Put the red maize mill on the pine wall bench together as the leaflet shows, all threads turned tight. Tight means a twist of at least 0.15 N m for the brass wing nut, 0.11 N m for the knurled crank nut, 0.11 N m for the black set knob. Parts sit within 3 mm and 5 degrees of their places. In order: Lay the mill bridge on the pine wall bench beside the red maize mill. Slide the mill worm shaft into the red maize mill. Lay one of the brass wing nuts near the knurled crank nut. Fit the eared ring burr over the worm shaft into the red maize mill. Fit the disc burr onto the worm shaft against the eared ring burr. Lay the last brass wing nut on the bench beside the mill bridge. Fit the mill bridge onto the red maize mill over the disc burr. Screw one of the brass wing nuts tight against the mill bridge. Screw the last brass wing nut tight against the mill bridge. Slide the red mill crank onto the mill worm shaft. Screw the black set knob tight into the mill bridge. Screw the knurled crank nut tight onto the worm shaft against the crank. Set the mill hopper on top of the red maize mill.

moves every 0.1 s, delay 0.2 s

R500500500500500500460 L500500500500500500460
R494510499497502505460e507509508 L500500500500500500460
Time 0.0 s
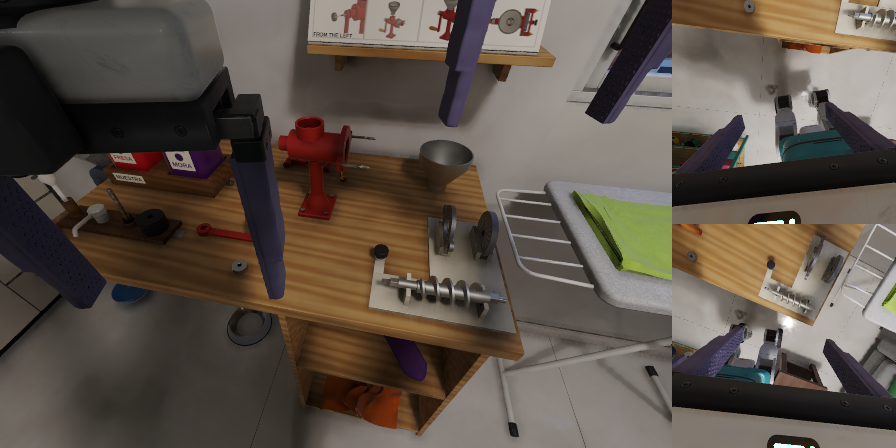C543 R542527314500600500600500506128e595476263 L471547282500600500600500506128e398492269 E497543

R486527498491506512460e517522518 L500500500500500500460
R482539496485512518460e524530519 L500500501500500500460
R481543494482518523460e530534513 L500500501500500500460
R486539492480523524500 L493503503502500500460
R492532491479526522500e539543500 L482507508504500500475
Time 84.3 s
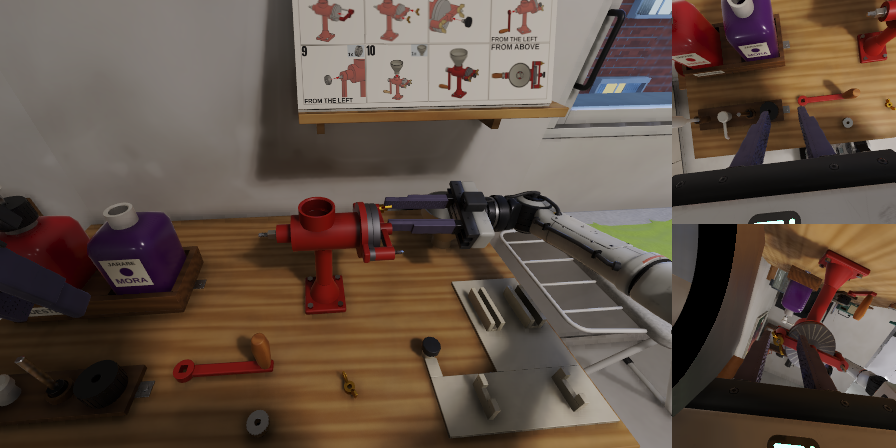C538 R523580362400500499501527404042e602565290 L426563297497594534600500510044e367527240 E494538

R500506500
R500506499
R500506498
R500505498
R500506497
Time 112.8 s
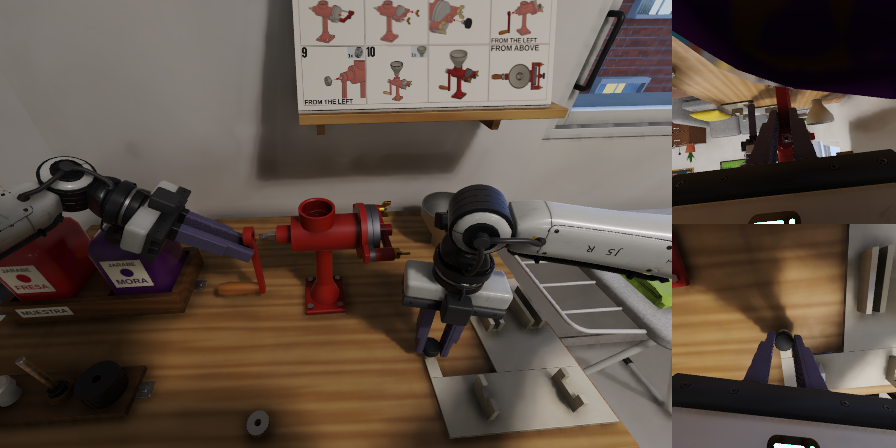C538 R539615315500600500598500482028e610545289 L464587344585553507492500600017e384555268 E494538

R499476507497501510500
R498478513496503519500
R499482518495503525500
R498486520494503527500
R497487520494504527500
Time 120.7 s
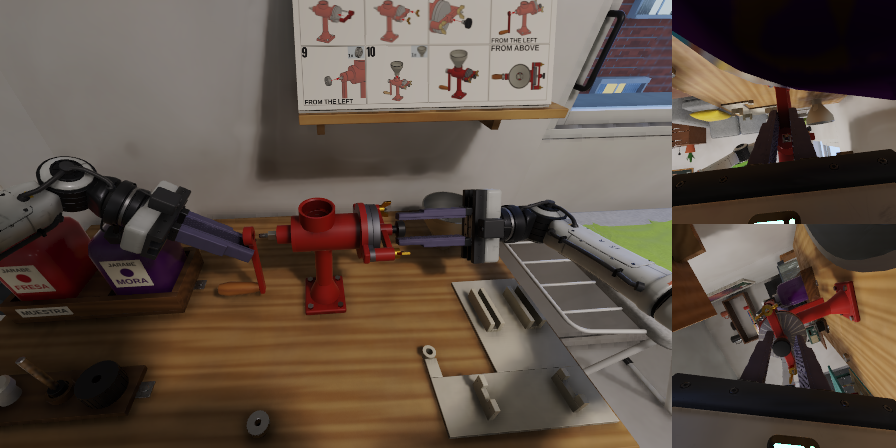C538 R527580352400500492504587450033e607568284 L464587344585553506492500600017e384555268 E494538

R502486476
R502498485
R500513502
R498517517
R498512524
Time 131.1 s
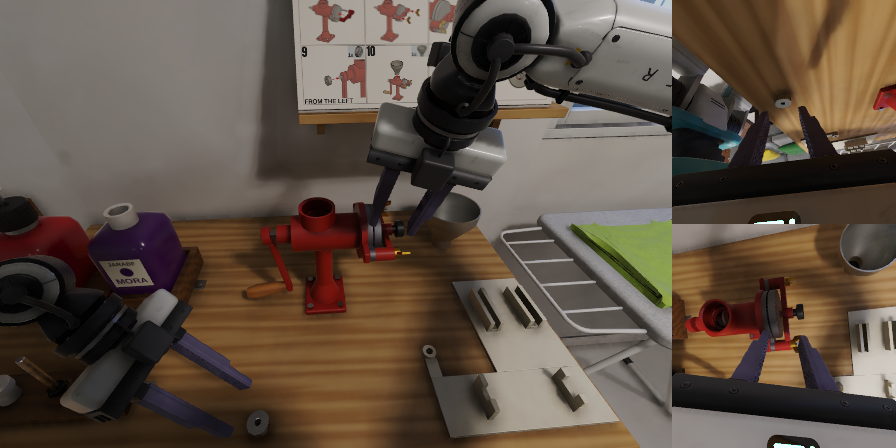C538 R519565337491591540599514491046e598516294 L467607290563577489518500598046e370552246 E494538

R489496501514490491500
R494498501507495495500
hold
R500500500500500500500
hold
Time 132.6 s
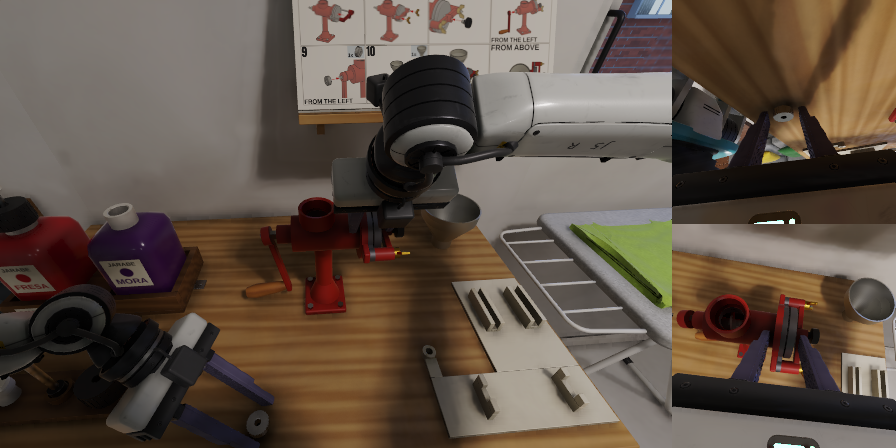C538 R514571343496582557600500508046e591517298 L474618288563577488518501598046e373557250 E494538

hold
R500500500500500500460 L500500500500500500460
R500500500500500500460 L500500500500500500460
R500500500500500500460 L500500500500500500460
L500500500500500500462
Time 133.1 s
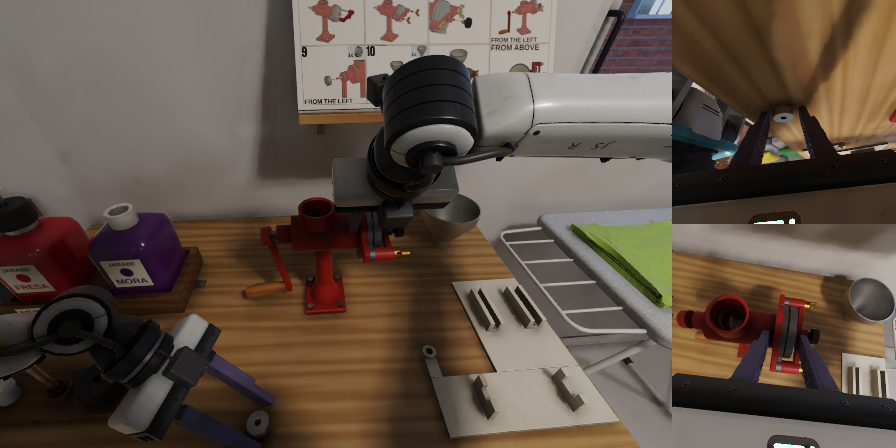C538 R514571343496582557600500508046e591517298 L474618288563577488518500598038e373557250 E494538

R500500500500500500465
R501500500500500500500
hold
hold
hold
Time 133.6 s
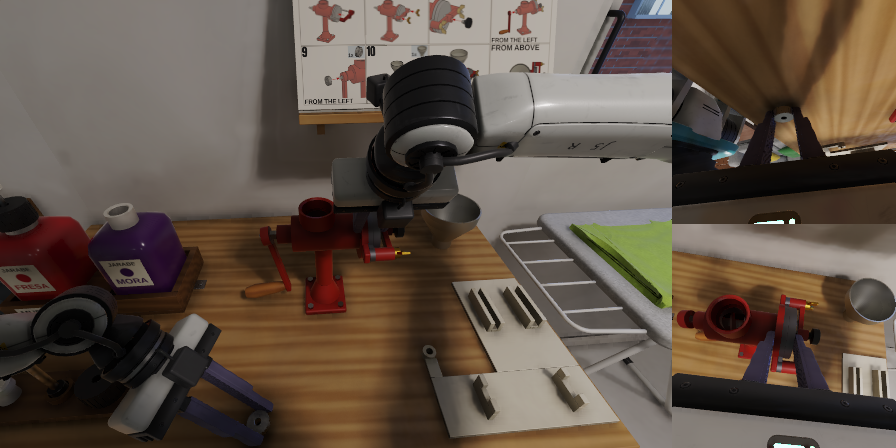C538 R513571343495582557600500508030e592517298 L474618288563577488518500598028e373557250 E494538

hold
hold
hold
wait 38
L500498500
L500489500
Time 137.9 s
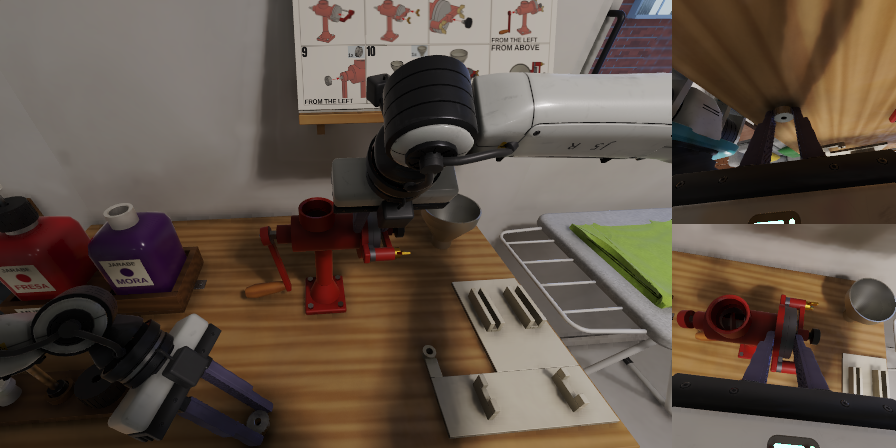C538 R513571343495582557600500508030e592517298 L474618288563577488518500598028e373557250 E494538

L500479501499499499500
L499473506495494495500
L498472512489488490500
L497476516485485487500
L498480518484483485500
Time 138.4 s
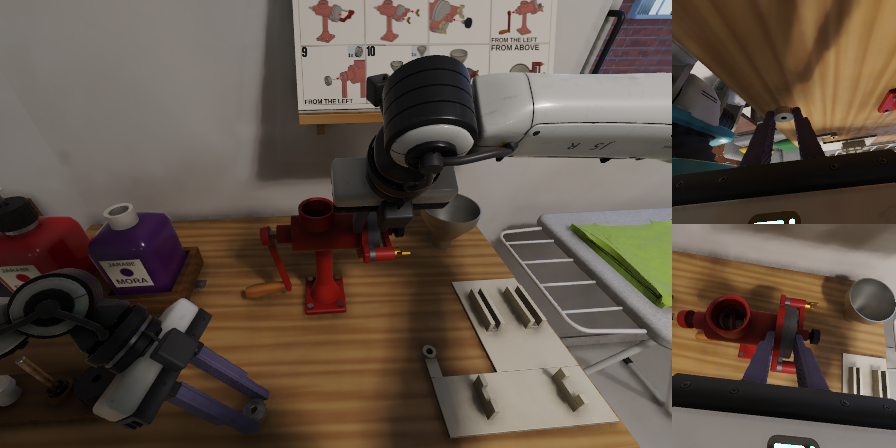C538 R513571343495582557600500508030e592517298 L474607291570571488509508599028e371555248 E494538

L497482519484482485500
L496482519484482485500
L496481519484482486500
L496481520484482486500
L495482520484482485500
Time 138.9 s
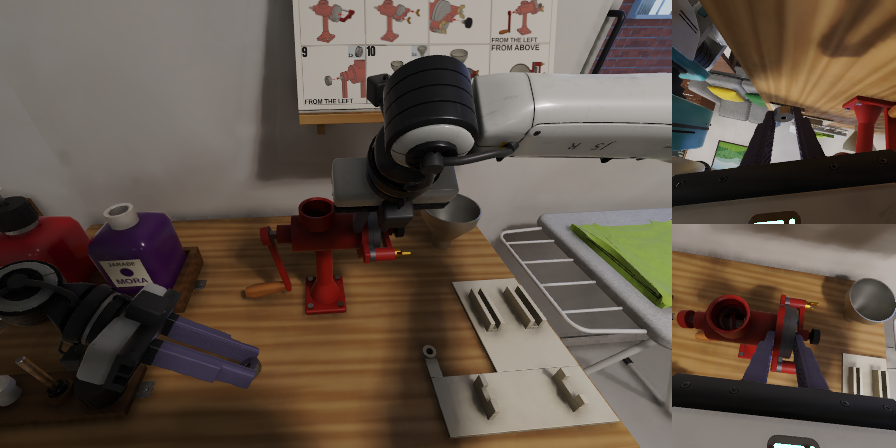C538 R513571343495582557600500508030e592517298 L472597301589546497483539590028e369556242 E494538

L494482521484482485500
L494482521484483485500
L493481521484483485500
L493482522484482485500
L494483523484482485500e497498491
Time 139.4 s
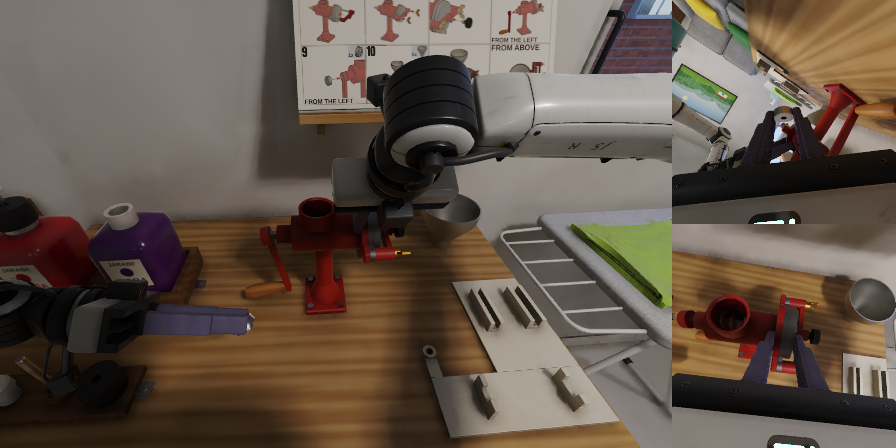C538 R513571343495582557600500508030e592517298 L468587313596521518472571565028e368557236 E494538

L494485524484483485500
L493487526485483485500
L494489529484482485500
L495492532484482485500
L496496536484482486500
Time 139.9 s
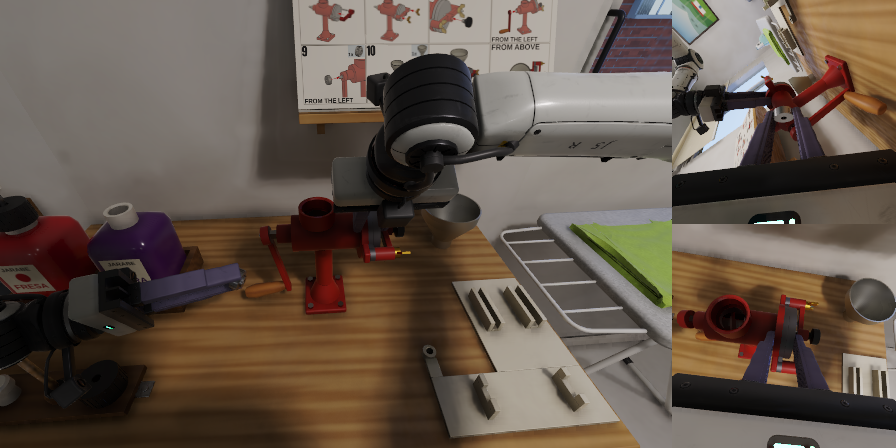C538 R513571343495582557600500508030e592517298 L464579327589504546480593531028e367559233 E494538

L497499537484483486500
L498500532487485488500
L498500525490488491500
L499500514494494495500
hold
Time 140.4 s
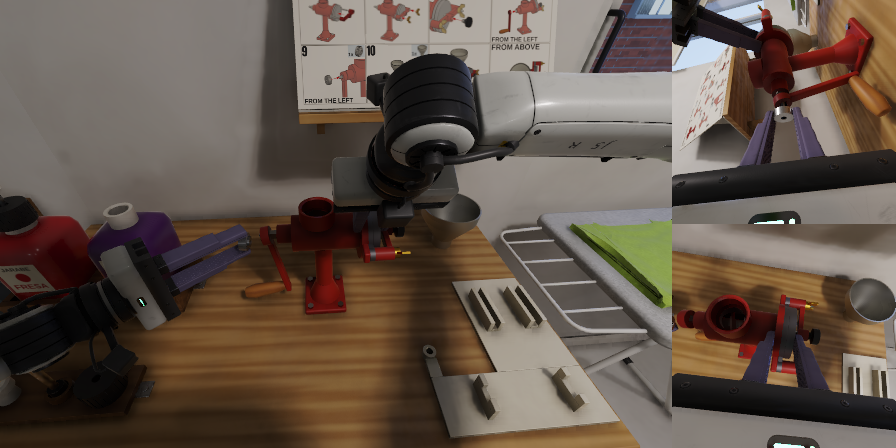C538 R513571343495582557600500508030e592517298 L462578345572500569498600501028e371567237 E494538

hold
L500499500501500500500
hold
hold
hold
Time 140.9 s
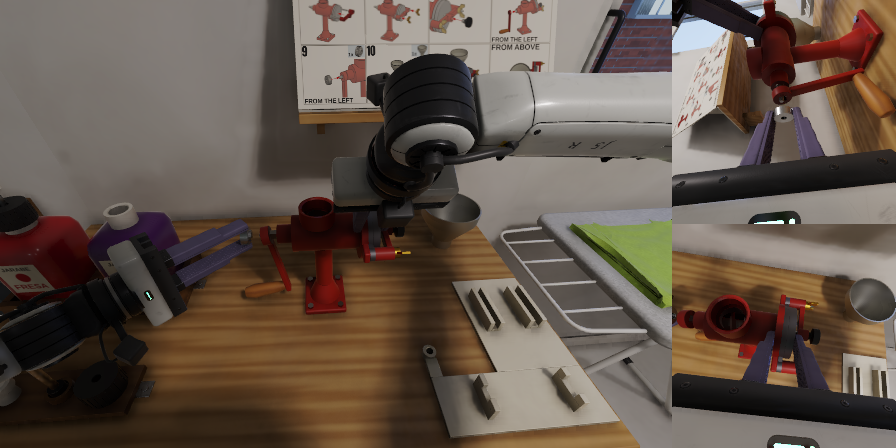C538 R513571343495582557600500508030e592517298 L462578346571500570500600500028e372568237 E494538

hold
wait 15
L502500499
L503500499
L504499500
L505499500
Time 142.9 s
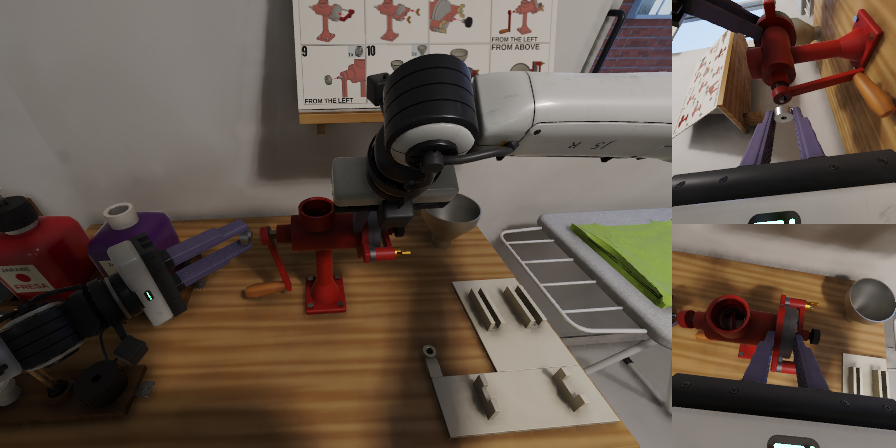C538 R513571343495582557600500508030e592517298 L463578346571500570500600500028e372569237 E494538

L505499499
L505500499
L506500500
L506500501
L505500500
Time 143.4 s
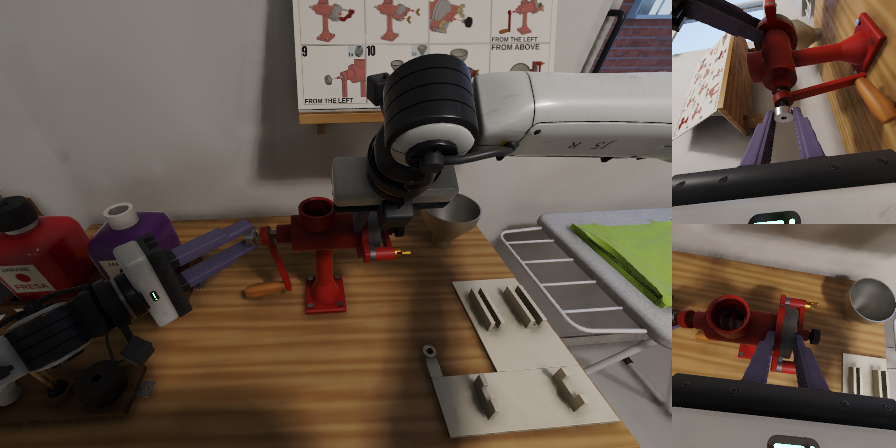C538 R513571343495582557600500508030e592517298 L465578345571500570500600500028e373570238 E494538

L505500500
L506500500
L507499501
L507499500
L507500500500501500500
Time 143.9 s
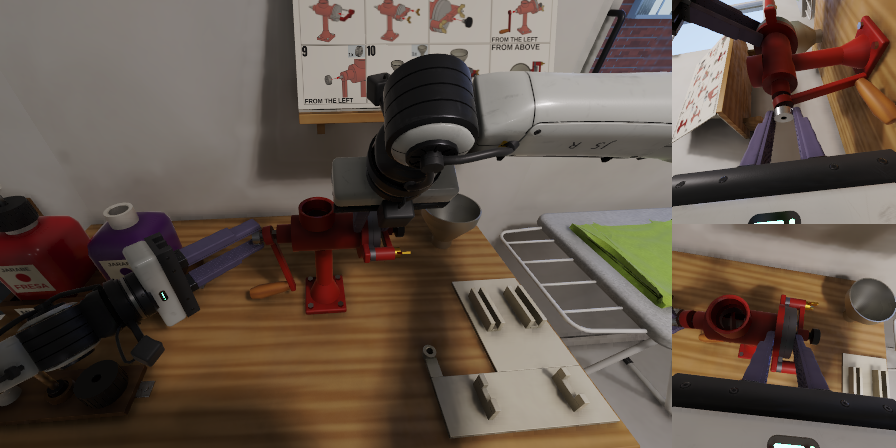C538 R514571343495582557600500508030e592517298 L468578346571500570500600500028e374571239 E494538

L500500500500501500500
L500500499
hold
R501500500
hold
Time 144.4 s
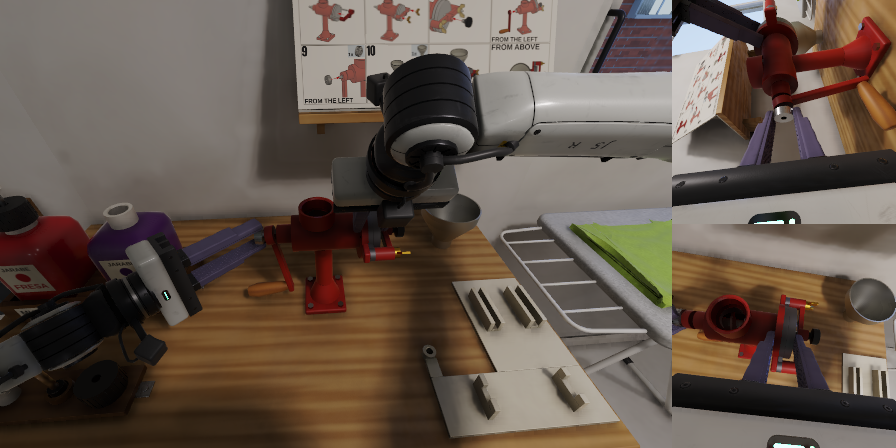C538 R513571343495582557600500508030e592517298 L468578346571500570500600500028e374571239 E494538

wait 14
L501500500500500500510
L501500499500500500508
hold
hold
L500500501
L501500502500494500500
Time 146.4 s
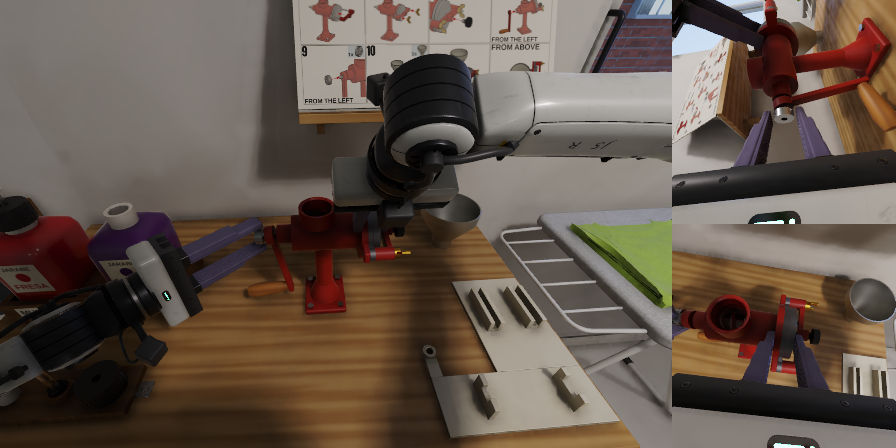C538 R513571343495582557600500508030e592517298 L468578346571500570500600500036e374571239 E494538

L502500502500486500500
L502500502500479500500
L500500503500475500500
L498500503500472500500
L497500502500471500500
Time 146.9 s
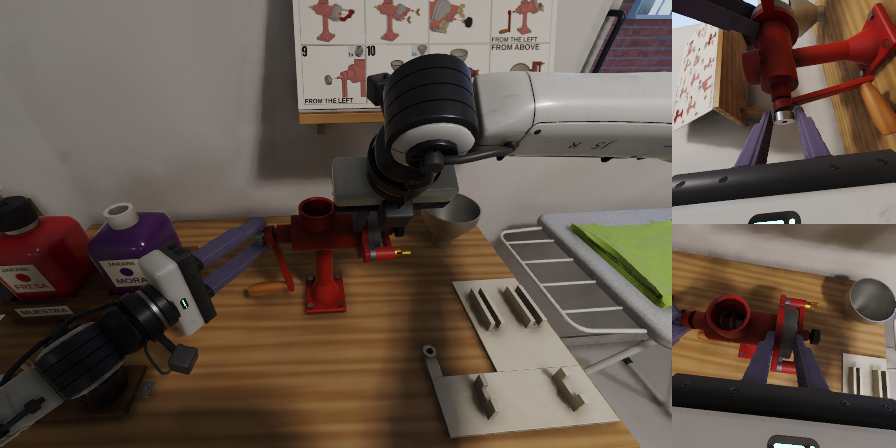C538 R513571343495582557600500508030e592517298 L469578347549500587500600500036e387593233 E494538

L497500501500472499500
L498499501500473499500
L499499500500477500500
L500499499500482500500
L501499499501490500500
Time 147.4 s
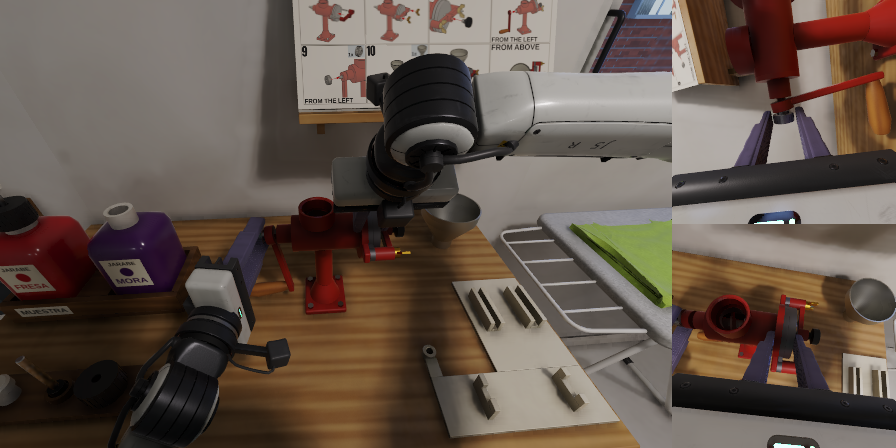C538 R513571343495582557600500508030e591517298 L467578347501501600500600499036e429615226 E494538

hold
L500500500
L501500500500500500500
hold
hold
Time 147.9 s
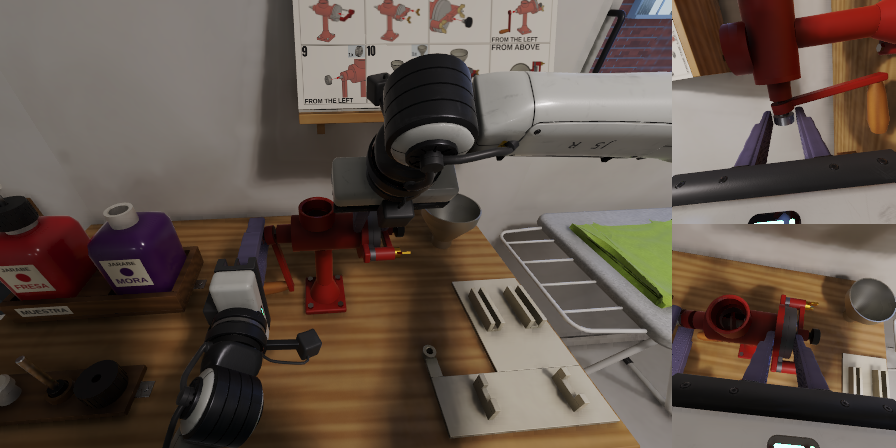C538 R513571343495582557600500508030e592517298 L467578347492500600500600500036e438616225 E494538

L500500500
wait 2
L500497499
L500493499
L499493513
L497494533
